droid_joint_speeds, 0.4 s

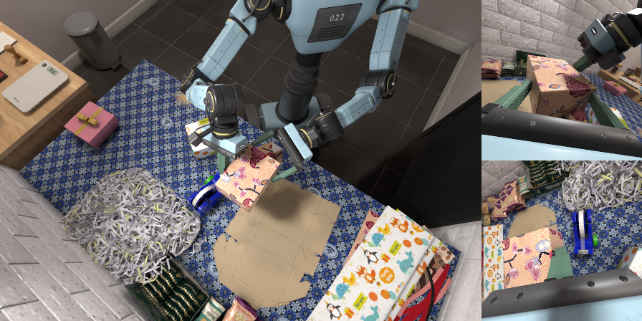R joints 48 48 -15 103 43 -109 -118, 519 -424 205, 48 -16 -86, -66 -71 -24, 0. L joints 57 -14 -56 64 -113 27 -23, 511 -304 203, 30 -94 -14, -95 -31 6, 110. Torso joints 163. Camera 758 -396 838, -38 4 -93, 16 99 -3

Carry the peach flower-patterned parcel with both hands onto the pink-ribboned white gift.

[-0.73, 0.79, 0.36, 0.58, 0.61, 0.39, 0.51, 1.00, -0.15, -0.05, -0.14, 0.29, -0.25, 0.06, 0.24, 0.00, 0.003]
